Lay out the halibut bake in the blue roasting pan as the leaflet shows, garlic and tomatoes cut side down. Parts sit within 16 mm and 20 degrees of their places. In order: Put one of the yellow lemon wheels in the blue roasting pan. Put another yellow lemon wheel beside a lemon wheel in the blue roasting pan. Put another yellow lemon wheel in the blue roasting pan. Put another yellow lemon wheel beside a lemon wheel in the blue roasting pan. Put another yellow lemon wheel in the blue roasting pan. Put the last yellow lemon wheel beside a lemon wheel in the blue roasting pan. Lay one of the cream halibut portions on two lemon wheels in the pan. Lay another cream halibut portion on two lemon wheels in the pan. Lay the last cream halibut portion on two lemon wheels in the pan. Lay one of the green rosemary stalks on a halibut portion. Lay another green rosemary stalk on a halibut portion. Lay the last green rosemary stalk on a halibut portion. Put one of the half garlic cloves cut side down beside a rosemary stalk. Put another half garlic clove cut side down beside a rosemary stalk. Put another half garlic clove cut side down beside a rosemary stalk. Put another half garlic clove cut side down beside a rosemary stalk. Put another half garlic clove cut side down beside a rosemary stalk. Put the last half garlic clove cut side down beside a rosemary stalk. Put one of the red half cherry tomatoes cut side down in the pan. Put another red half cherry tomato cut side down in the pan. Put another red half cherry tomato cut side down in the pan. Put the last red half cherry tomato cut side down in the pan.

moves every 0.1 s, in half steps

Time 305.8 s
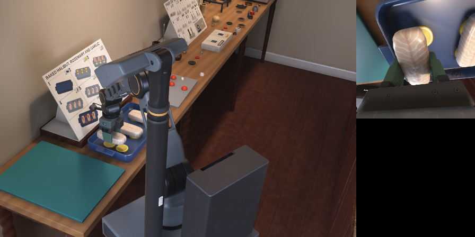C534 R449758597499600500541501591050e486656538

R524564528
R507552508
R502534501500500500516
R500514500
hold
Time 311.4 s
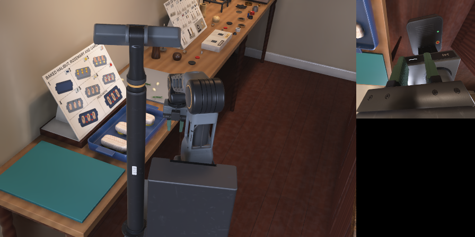C534 R514728580500600500599500490034e528644501

B550497431
B554496428
R500500500500502500500 B558496422
B561495418
R502500501 B562495417
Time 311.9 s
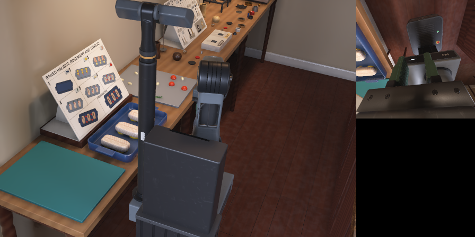C534 R544728609500600500592500462034e536644528

B563495415
B563495417
B562495416
B561495418
B559495421
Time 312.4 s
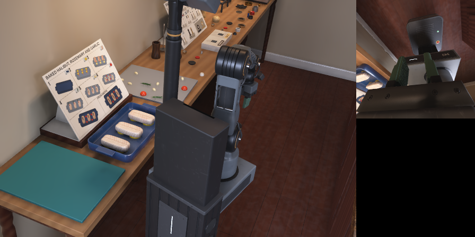C534 R585728629500600500576500435034e553644555

B557496425
B553496429
B549496434
B545497440
B540497450
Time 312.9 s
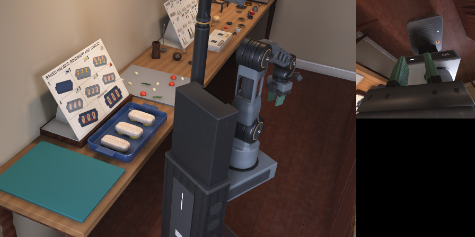C534 R621728636500600500558500419034e572644573

B533498457
B527498464
B521499474
B515499481
R497500501 B507499490
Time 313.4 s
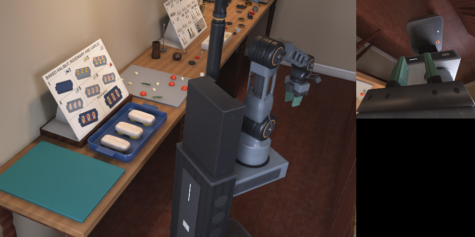C534 R638728636500600500549500413034e584644579

R496500500500498500500 B502499497
B501499503
B503499509
R502500501 B504499515
B506499522
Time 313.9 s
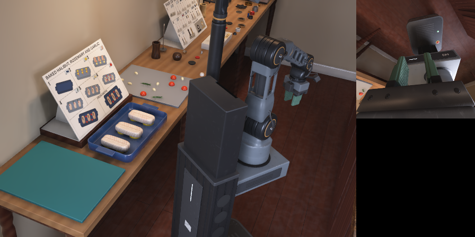C534 R637728639500600500553500415034e585644580

B507499527
B509499533
B510500539
B512500545
B513500550
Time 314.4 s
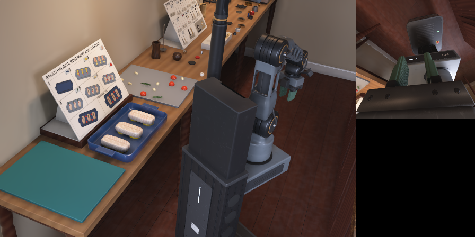C534 R633728648500600500563500422034e589644584

B515500554
R499500502 B516500560
B517500565
B519501570
B520501575
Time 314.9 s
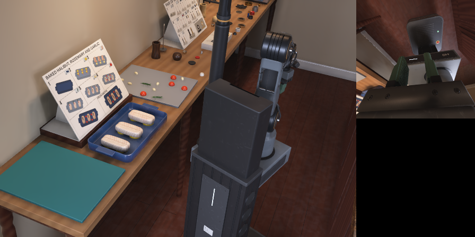C534 R624728664500600500577500437034e595644591

B521501579
B521501582
B522502585
B523502589
B524502590
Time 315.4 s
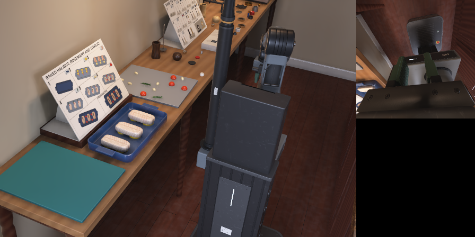C534 R608728680499600500592500460034e599644601

B525502592
B526503595
B526503596
R498500499 B526503595
B526503595
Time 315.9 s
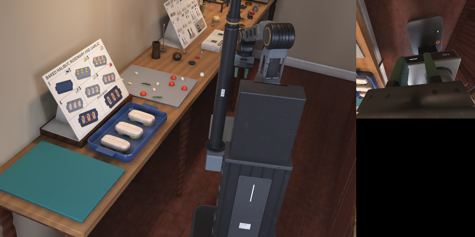C534 R585728692500600500600500492034e601644615

B526503596
B526503595
B526503593
B526503593
B526503592
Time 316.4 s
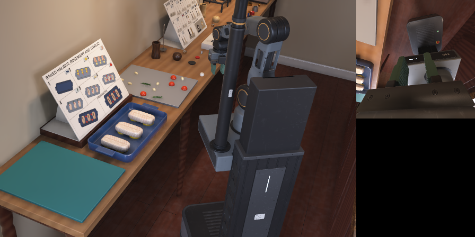C534 R557728697500600500597500525034e599644629

B525503590
B525503588
B524503585
B524503582
B523503579
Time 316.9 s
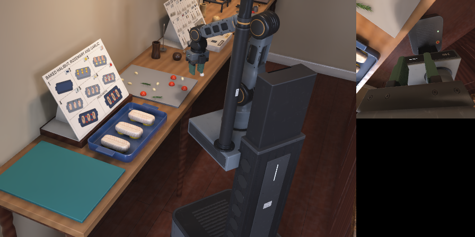C534 R532728693500600500584500554034e592644641

B522503576
B521503573
B520503569
B519502566
B518502561
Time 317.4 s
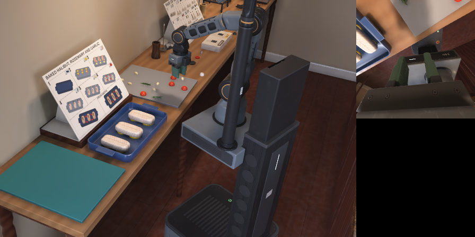C534 R512728683500600500568500574034e583644649

R502500501 B517502559
B516502556
B515502551
B513502546
B512502541
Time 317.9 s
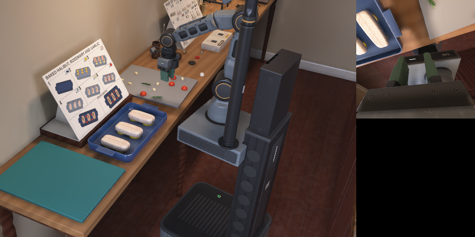C534 R500728674500600500552500585034e576644654

R500498500 B510502538
B509502533
B507502527
B506502522
B505502517
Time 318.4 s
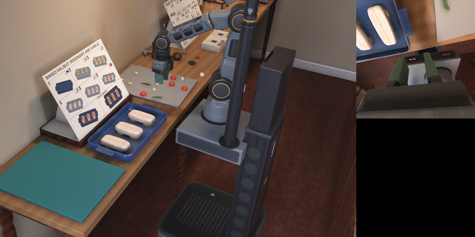C534 R494728667500600500543500590034e571644656

R501500503 B503502513
B501501507
hold
hold
hold
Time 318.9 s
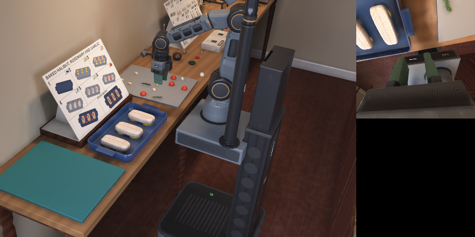C534 R493728667500600500542500591034e570644656

hold
hold
hold
R498510513500528500500 B500500500
R497520525500556500500
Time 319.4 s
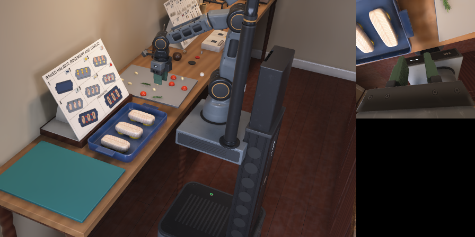C534 R493729668500600499553500585034e569644656

R495526533500570500500
R495524533500570500500
R496524531500570500500
R496524531502570501500
R496526531502570501500
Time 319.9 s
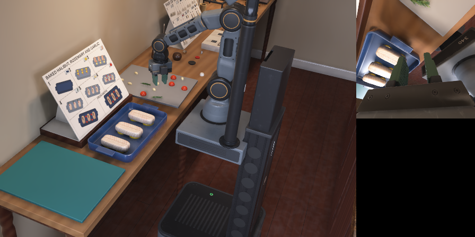C534 R492736677500600500593501536034e563644657

R495524533500570500500
R495524533500570500500
R495524533500570500500
R496524531500568500500
R495524529501570498500
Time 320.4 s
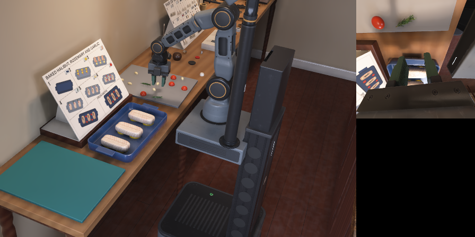C534 R491742685500600499597500474034e556644659

R494526530503570499500
R496526531502570501500
R497526530502570501500
R497526530500570500500
R495528529500570500500
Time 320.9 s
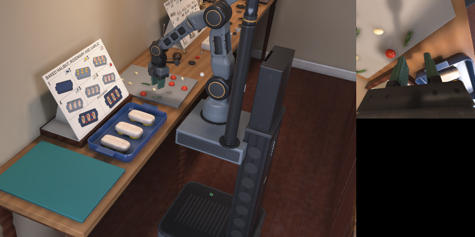C534 R489749693500600500562500422034e548645663

R496530527500570500500
R497530525500568500500
R497532521500566500500
R497538514502556501500
R498540508502542501500
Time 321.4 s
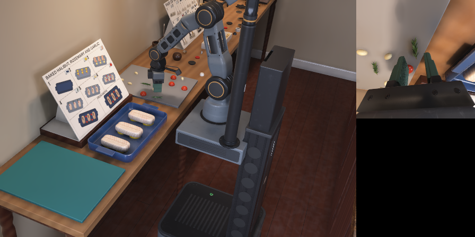C534 R489758698500600500510500401034e541647669

R501526503500524500500
hold
hold
hold
R502522501
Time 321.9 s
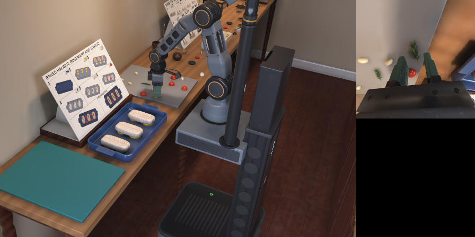C534 R489761699500600500504500400034e538648670

R504542502500498500500
R504544502
R501532498
R501516498
hold
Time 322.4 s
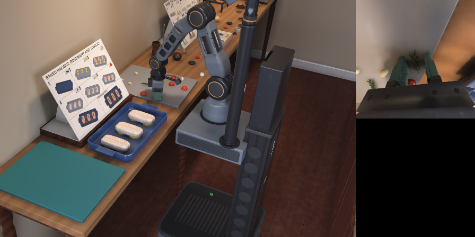C534 R489769699500600500504500400034e533651673

hold
R500498500500500500477
R500500500
hold
hold
hold
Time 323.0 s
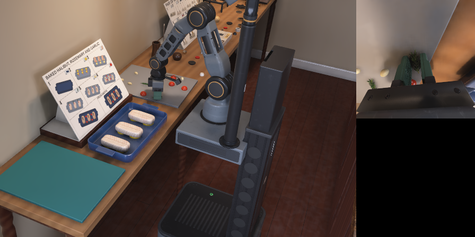C534 R489769699500600500504500400017e533651673

hold
hold
hold
R500500500500500500495
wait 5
R500472500
R497444496500496500500
R492430476500476500500
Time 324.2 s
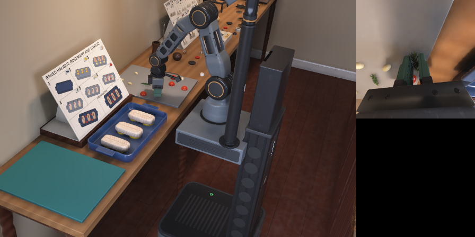C534 R489764698500600500505500400015e537649671

R482438451500454500500
R474456431500440500500
R470474421500434500500
R468488415498432499500
R467494412498432499500
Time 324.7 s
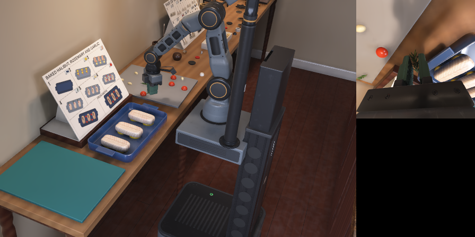C534 R482753681500600501554500416015e542646663

R467498412498432499500
R467502412500432500500
R467502412497432501500
R466502412497432501500
R467502412498432499500
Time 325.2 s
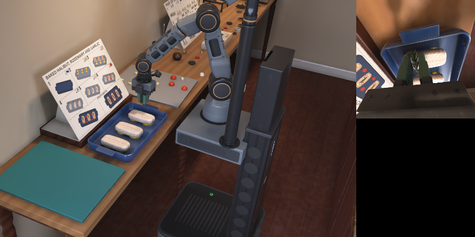C534 R474753659500600500592500462015e538647657

R467502412500432500500
R467502412500432500500
R467502412497432501500
R466502412498430499500
R466502412498430499500
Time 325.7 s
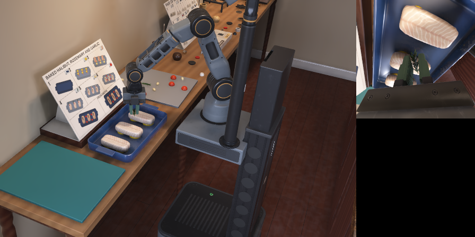C534 R465753636500600501597500522015e530650650

R466502412498432499500
R467502412497434501500
R467502412499434502500
R467504412500432500500
R467510412500432500500
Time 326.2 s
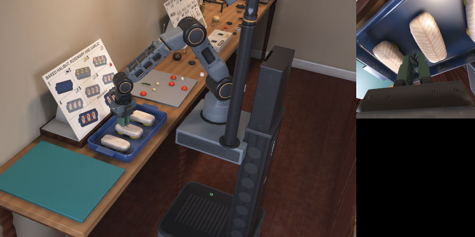C534 R456753613500600501567499575015e521657640

R469518418498436499500
R477530437497460501500
R485540459499484502500
R494536481
R498526495500500500511
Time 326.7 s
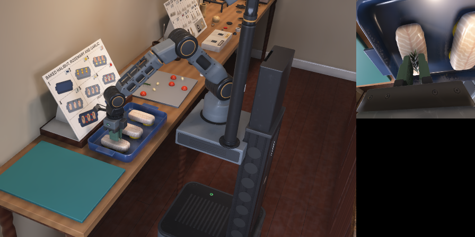C534 R450761599500600501540500591015e514665632

R499512502
hold
hold
R502500501
hold
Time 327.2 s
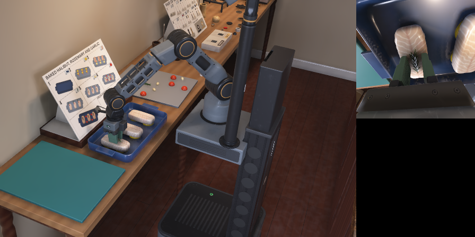C534 R450762599500600500541500591026e513666632

hold
hold
R500474509
R503452521500500500508
R508452555
R515468588
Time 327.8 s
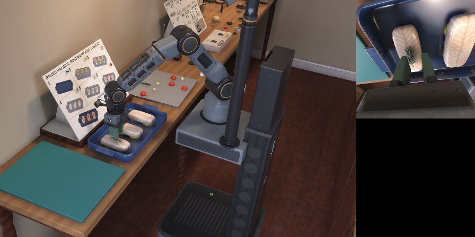C534 R451755604500600500541500591026e516661635

R518484609
R518492612
R519498610
R518498612
R518500612
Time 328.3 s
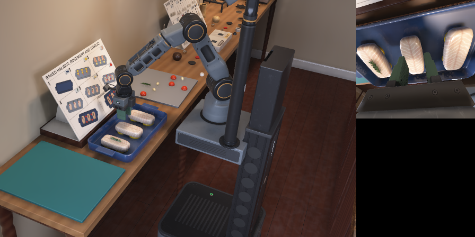C534 R456753632500600500541500591034e524654648

R517500611500498500500
R517500611
R518500612
R518500612
R517500611
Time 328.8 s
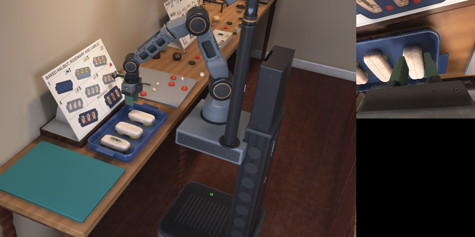C534 R462753661500600499540501592034e529651659

R517500611
R517500611503498499500
R517500611
R517502611
R517502611
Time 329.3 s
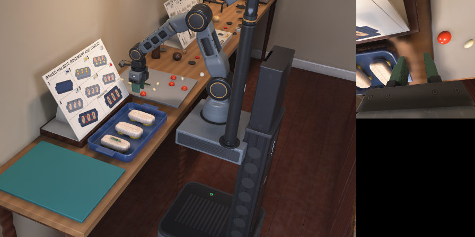C534 R467753690500600500539500592034e530651668

R516500613
R518500614
R516504613500498500500
R516510613
R515518605
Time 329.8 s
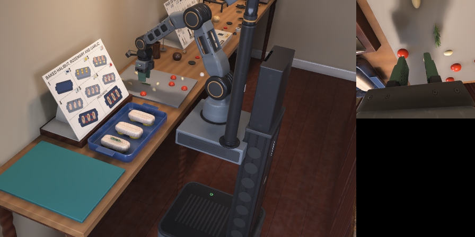C534 R472754719500600499538501592034e528654680

R511532577
R506542546
R502532519
hold
R500502500
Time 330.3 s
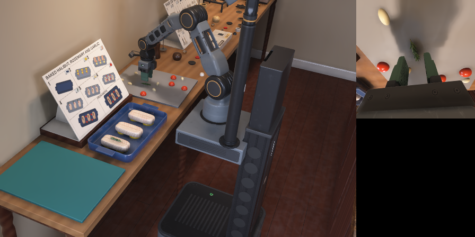C534 R474761730500600500538500592034e525659687

hold
hold
hold
R497522501500490500500
R496542503500480500500
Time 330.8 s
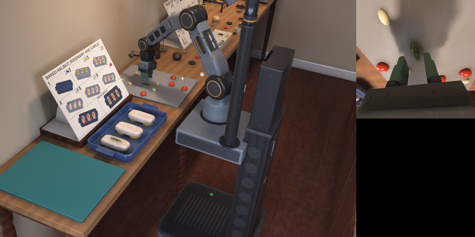C534 R474762730500600500536500593034e525659687

R497546501500484500500
R500530500
R500514500
R500506500
hold
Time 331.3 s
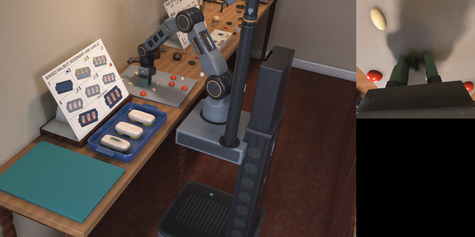C534 R473769730500600500529500596034e522662690

R500500500500500500478
hold
hold
hold
hold
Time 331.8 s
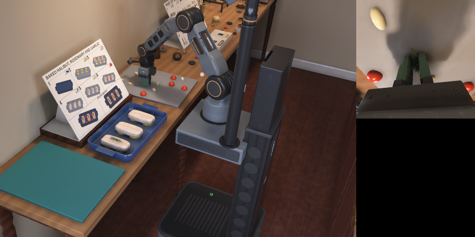C534 R473769730500600500529500596015e522662690

hold
R500500500500500500495
R500500500500500500495
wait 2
R500470500
R500442496500496500500
R499430475500474500500
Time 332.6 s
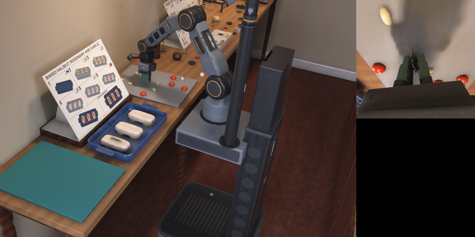C534 R473762730500600500527500596015e524660688

R496440454500450500500
R493458434500438500500
R493474423498432499500
R492486418498430499500
R492492418500432500500
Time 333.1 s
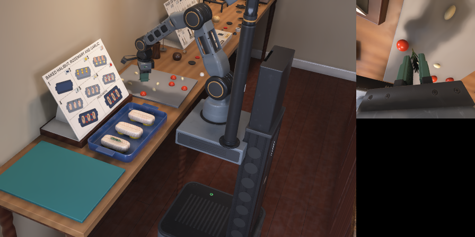C534 R471753711500600500469500595015e529653677

R492498416500432500500
R492500416500430500500
R492500416498430499500
R493500419498432499500
R492500418500432500500
